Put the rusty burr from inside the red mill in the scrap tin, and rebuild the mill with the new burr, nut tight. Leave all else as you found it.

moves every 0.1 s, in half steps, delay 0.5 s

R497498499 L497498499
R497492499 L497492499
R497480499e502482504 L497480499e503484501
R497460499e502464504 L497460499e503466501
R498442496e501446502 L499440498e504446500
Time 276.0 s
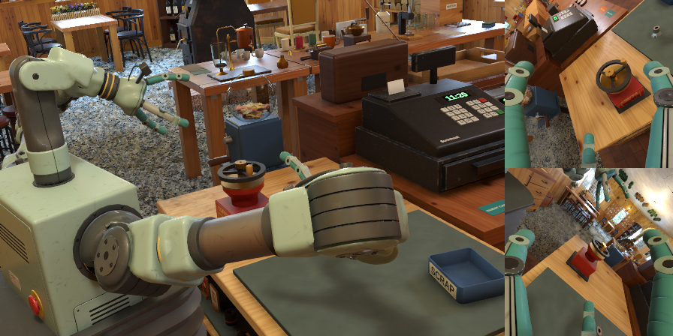C521 R503615503443507582578476557142t500418647i571541647m429541647e521572398 L446591588581550530529511405142t500582647i571459647m429459647e354596612

R498430496e499434503 L499430498e505436502
R498428496e499432503 L498428496e505434502
R497430499e500434504 L496430497e504436500
R497436499e502440504 L497438499e503442501
R497442499e505444504 L497442499e500444500
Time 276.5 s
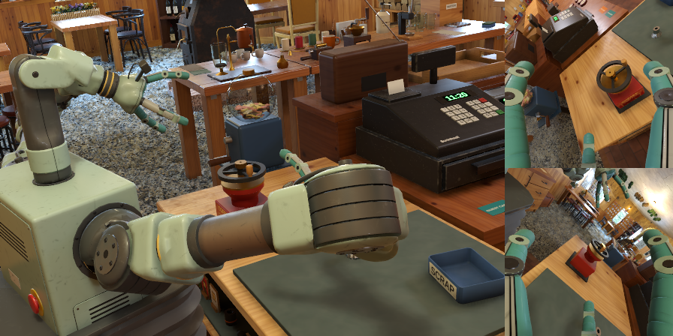C521 R503613503443507582579477557142t500418647i571541647m429541647e520571397 L446589588581550530529511405142t500582647i571459647m429459647e354594612

R497452499e507448505 L499452498e496450500
R499468498e508464507
hold
L497494499
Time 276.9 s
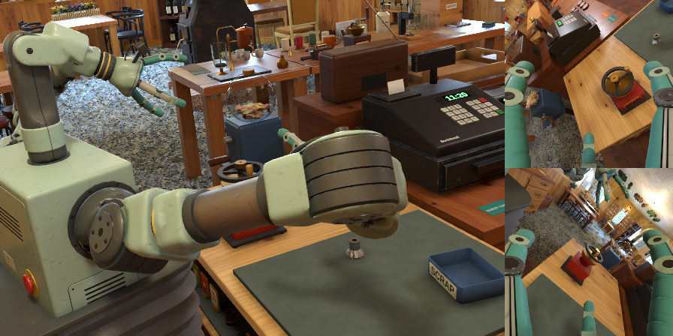C521 R503603503443507582579476557142t500418647i571541647m429541647e520560397 L446578588581550531529511405142t500582647i571459647m429459647e355584612

hold
hold
B501501503
B503505512
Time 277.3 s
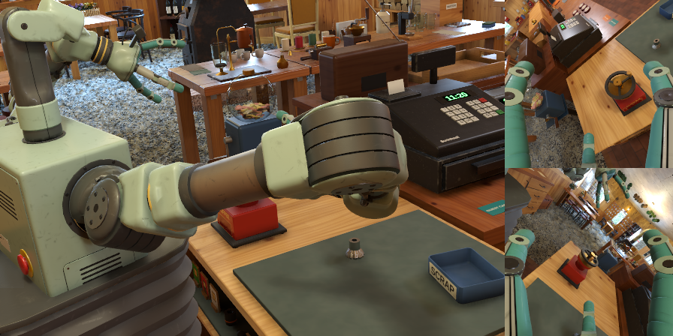C521 R503595503443507582578476557142t500418647i571541647m429541647e520552398 L446570588581550530529511405142t500582647i571459647m429459647e354576612

B507511527
R496496505 B511518542
B515524556
B517528566
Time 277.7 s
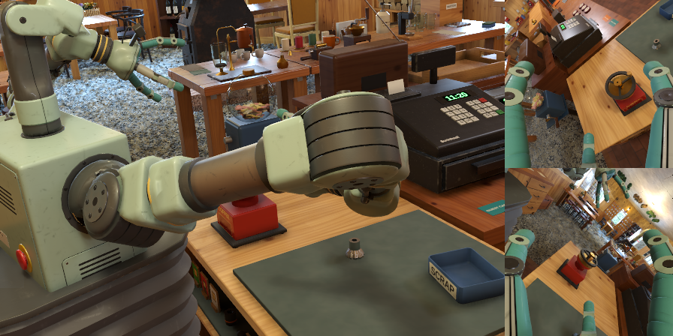C521 R503594503443507582579476557142t500418647i571541647m429541647e521552398 L446570588581550530529511405142t500582647i571459647m429459647e354575611

B519531573
B519533576
B519533576
B518531573
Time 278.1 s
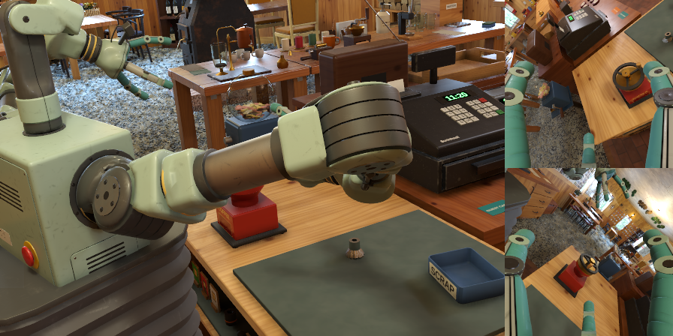C521 R500594516436506576573476564142t500418647i571541647m429541647e525551411 L436570596578550538537512408142t500582647i571459647m429459647e344575612

B517528567
B515524558
B512519545
B508513530
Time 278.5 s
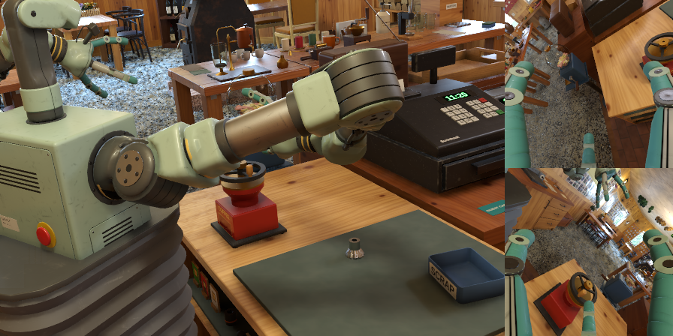C521 R486595551421507561558477578142t500418647i571541647m429541647e533551450 L407570617568550553555511418142t500582647i571459647m429459647e315575612

B503506514
hold
hold
hold
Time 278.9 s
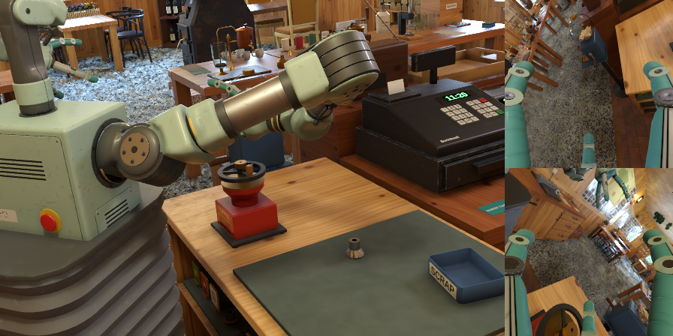C521 R467594578411507546543476587142t500418647i571541647m429541647e533551488 L378570627558550564570511429142t500582647i571459647m429459647e288575605

hold
hold
hold
hold
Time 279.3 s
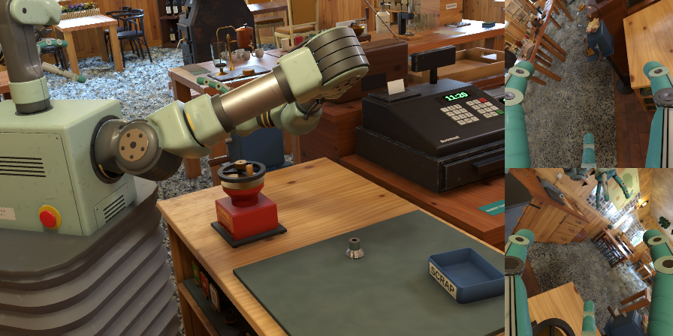C521 R463594582410507542540476589142t500418647i571541647m429541647e531552499 L372570628555550567572511432142t500582647i571459647m429459647e280575603

hold
hold
hold
hold
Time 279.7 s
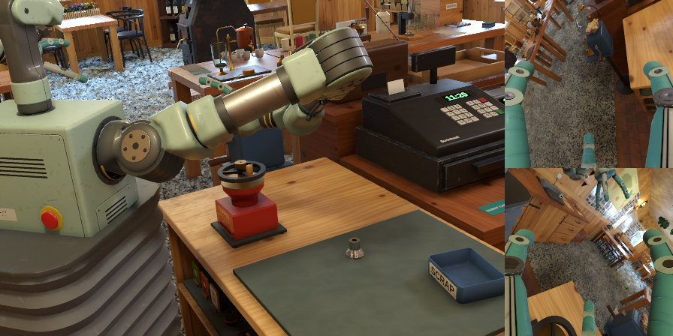C521 R464594582410507542540476589142t500418647i571541647m429541647e531551500 L372570629555550567572511432142t500582647i571459647m429459647e280575603

hold
hold
R512496505501500488500t500502500i498499500m502499500
R524496512501498472500t500511500i491495500m509495500
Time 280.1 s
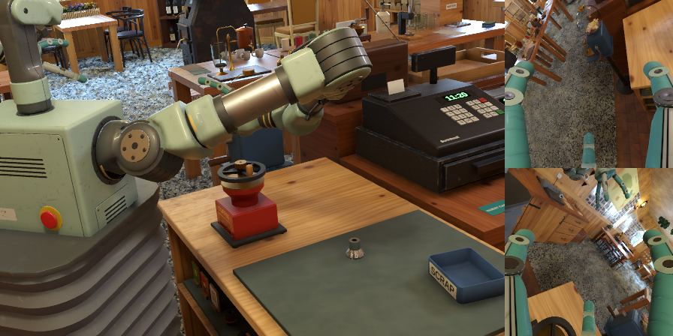C521 R464594582410507542540476589142t500418647i571541647m429541647e531551499 L372570628555550567572511432142t500582647i571459647m429459647e280575603

R541494526500494441500t500512500i490494500m510494500
R552494533500488411500t500510500i491495500m509495500
R552498538499478387500t500507499i491495499m509495499e395340558
R548506535497472375500t500506500i491495500m509495500e391358563
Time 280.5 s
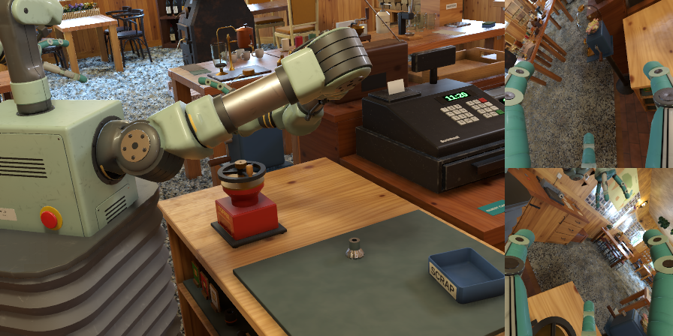C521 R464594582410507542540476589142t500418647i571541647m429541647e531551499 L372570629555550567572511432142t500582647i571459647m429459647e280575603

R539518531491464373500t500505500i491495500m509495500e395388572
R533528528488458375500t500506500i490494500m510494500e404414583
R526538523483454387500t500507500i490494500m510494500e433452590
R519544519479454398500t500508500i490494500m510494500e464492594
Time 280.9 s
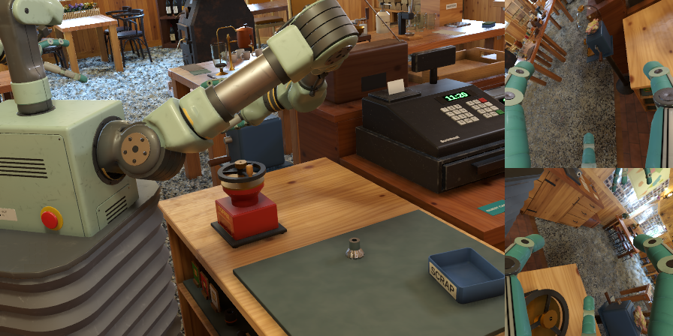C521 R470595586414534539527466590122t500431647i560534647m440534647e526540502 L373570628555550567572511432142t500582647i571459647m429459647e280575603

R515550515478458412500t500508500i490494500m510494500e495526596
R511560512478462425500t500508500i490494500m510494500e512550598
R509562509482472441500t500508500i490494500m510494500e519560592
R507554505490482460500t500508500i489494500m511494500e523556569
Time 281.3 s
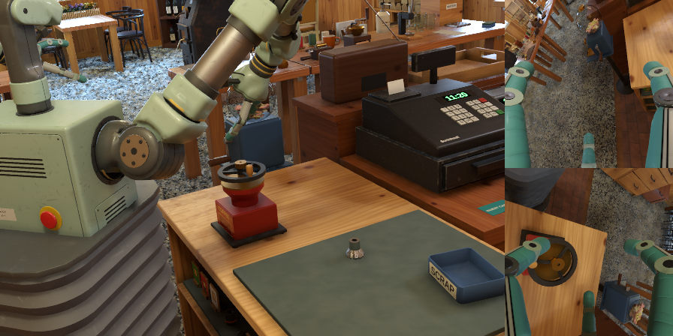C521 R477600590448582522485465592099t500439647i548528647m452528647e510520512 L372570628555550567572511432142t500582647i571459647m429459647e280575603

R505538502t500512500i489494500m511494500e521544543
R504522498500496491500t500512500i495497500m505497500e514526522
Rt500512500i496497500m504497500
R501502497t500512500m502499500
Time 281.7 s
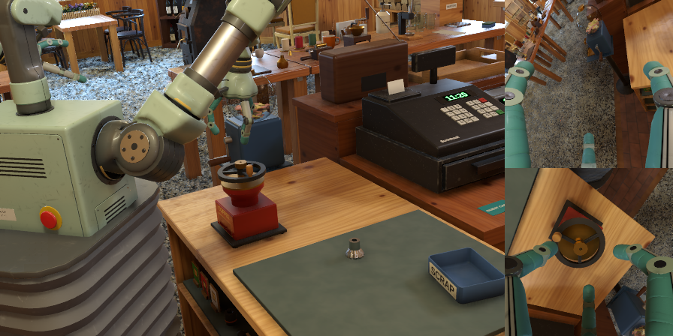C521 R479609592487599503453491588074t500448647i536521647m464521647e506521526 L372570629555550567572511432142t500582647i571459647m429459647e280575603

Rt500509497i486492495m514492495
Rt500502500i499500500m501500500
Rt500501500
hold
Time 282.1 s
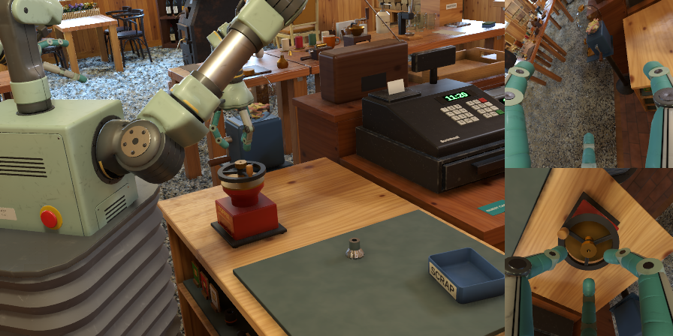C521 R480615592500600500448500585050t500462647i526515647m474515647e509528534 L372570629555550567572511432142t500582647i571459647m429459647e280575603

hold
R502496495
hold
R502496495
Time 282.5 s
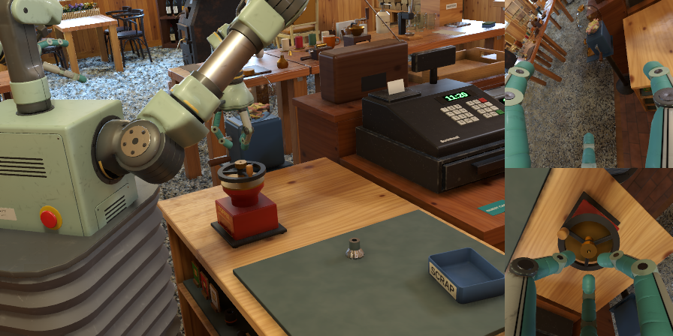C521 R480615593500600500447500585034t500471646i520511645m480512645e509528534 L372570628555550567572511432142t500582647i571459647m429459647e280575602

hold
hold
R499516498500494500500t500502501i498499500m502499500e511522512
R499534498500486500500t500503499i494497498m505497498e521540518
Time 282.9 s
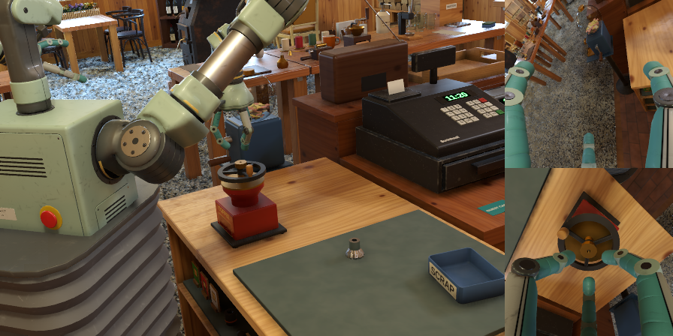C521 R480615592500600500447500585040t500471646i524514647m476514647e509528534 L372570628555550567572511432142t500582647i571459647m429459647e280575603

R499554498500480500500t500513495i483490492m517490492e532558526
R502562499500478500500t500501500i501500500m500499500e534564525
R502556499501484502500i505502502m496502502
R501546497
hold
